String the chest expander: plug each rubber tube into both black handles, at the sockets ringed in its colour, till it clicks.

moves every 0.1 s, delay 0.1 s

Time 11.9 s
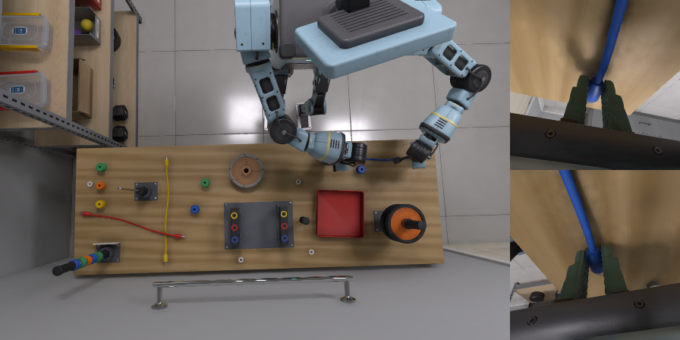C584 R577856297469595500504502400017e523787318 L677854300540592501496501600017e692781363

R487476489512503482500 L478476488496498515500
R483475485513504478500e448498488 L472476485495499519500
R482476483512505476500e446500493 L468476483495498521500
R481475481510506474500 L464476481495498521500
R479476480508507473500 L461476479495498522500
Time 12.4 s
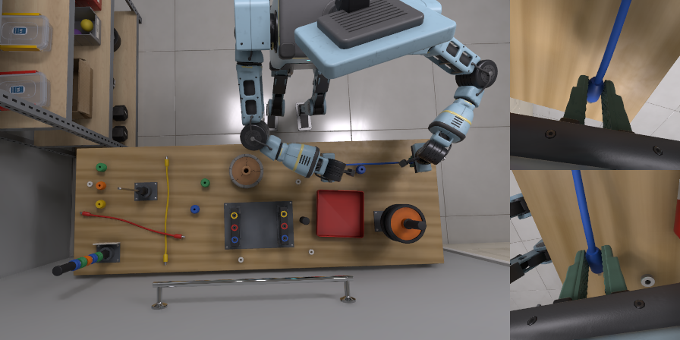C584 R568841289512597522501522402017e493786312 L661840292506600493491507599017e694776363

R477476478506509473500 L457476478495497523500
R477476477504510473500 L454476477495497524500
R477477476501511474500 L452477476495497524500
R477477476498511476500 L452477475495497524500e490508488
R477478476495512477500 L450478475495497524500e488510487
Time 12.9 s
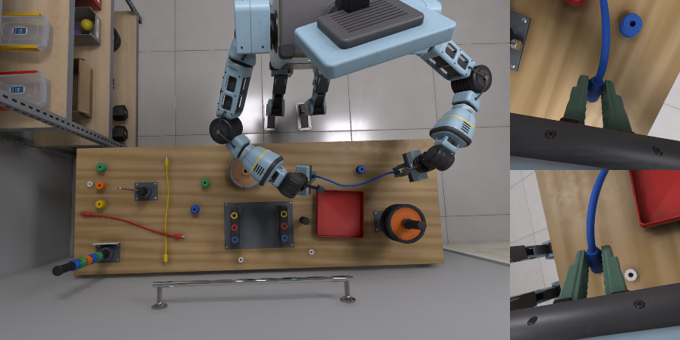C584 R557830277556580521496527404017e473790318 L639828281468593485483510598017e692779359

R478478476493513478500 L450478475495496523500
R478481478492514481500 L450481477496496522500
R479480477490514483500 L450480476496497522500
R479481477489514484500 L449481476497497522500
R480482478488513486500 L450482476497496522500
